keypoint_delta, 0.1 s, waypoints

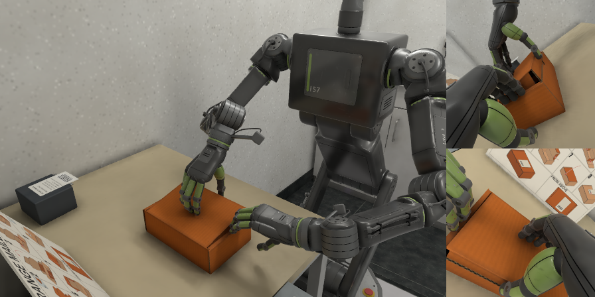R -47 506 723, 0 100 0, -66 -1 -75, 76, tips 16 3 125, 21 92 125, 4 95 125, -13 94 122, -28 95 107. L 54 539 632, -48 81 33, 66 58 -47, 52, tips 15 -13 124, 21 -80 126, 4 -80 125, -13 -81 121, -28 -83 109. Base. Camera 1402, -1 44 90, 100 2 0

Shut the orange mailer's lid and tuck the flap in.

R502504502503494503513503515t500503500i500500500m500492500r500500500l500500500 L499504501501499501506505498t500500500i500507500m500499500r500500500l500501500 B500500500
